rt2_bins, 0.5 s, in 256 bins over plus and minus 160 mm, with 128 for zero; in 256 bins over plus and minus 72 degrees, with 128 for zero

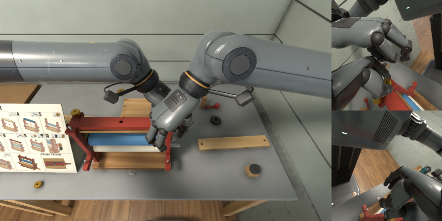R 323 -14 332, 0 0 -100, -52 85 0, 37, tips 17 20 124, 26 74 125, 6 74 124, -13 40 67. L 390 -7 294, 1 -1 -100, 34 94 0, 16, tips 16 -30 123, 25 -61 124, 6 -63 124, -14 -43 57. Base. Head 0 50. Camera 125 0 681, 64 0 -77, 0 -100 0

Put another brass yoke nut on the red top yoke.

0 128 128 128 128 128 128 157 128 128 128 128 128 128 128 128 128 128 128 128 128 128 128 128 128 128 254 127 132 131 128 126 129 128 126 129 128 128 128 128 128 128 128 128
